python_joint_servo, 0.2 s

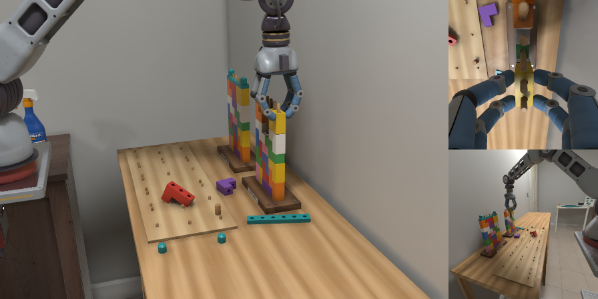R joints 19 40 72 0 67 -20, 895 -216 1075, 1 0 -100, 100 1 1, 19, tips 19 -16 147, 18 19 147, -18 18 146, -18 -17 146. Torso joints 453. Camera 498 -1220 1386, 24 91 -35, 96 -27 -4
arm.servo_j([0.330, 0.698, 1.262, 0.005, 1.169, -0.346])
arm.gripper.move(0.019)
arm.move_thumb(0.019, -0.016, 0.147)
arm.move_index(0.018, 0.019, 0.147)
arm.move_middle(-0.018, 0.018, 0.146)
arm.move_ring(-0.018, -0.017, 0.146)
torso.move(0.453)

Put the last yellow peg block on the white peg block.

arm.servo_j([0.330, 0.698, 1.262, 0.004, 1.168, -0.345])
arm.gripper.move(0.020)
arm.move_thumb(0.019, -0.016, 0.146)
arm.move_index(0.018, 0.020, 0.147)
arm.move_middle(-0.018, 0.019, 0.146)
